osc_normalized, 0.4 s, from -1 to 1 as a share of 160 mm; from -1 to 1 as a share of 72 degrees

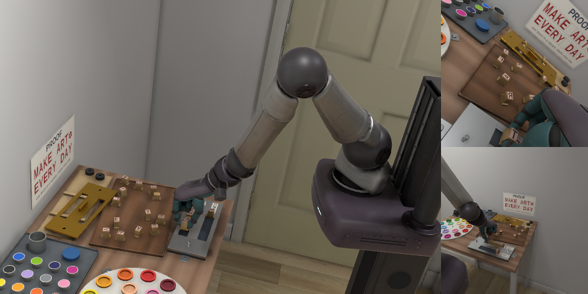R 465 -10 47, 0 0 -100, 98 -21 0, 4, tips 15 34 125, 15 61 126, 7 45 64, -10 42 58, -22 41 52. Base. Camera 532 1216 1005, -9 -86 -51, -99 2 14

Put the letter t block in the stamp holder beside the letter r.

[-0.005, 0.000, -0.015, 0.001, 0.001, -0.002, 1.00, 0.000, 0.000, 0.000, 0.000, 0.000, 0.000, 0.000, 0.000, 0.000, 0.000, 0.000, 0.000, 0.000, 0.000, 0.000, 0.000, 0.000, 0.000]
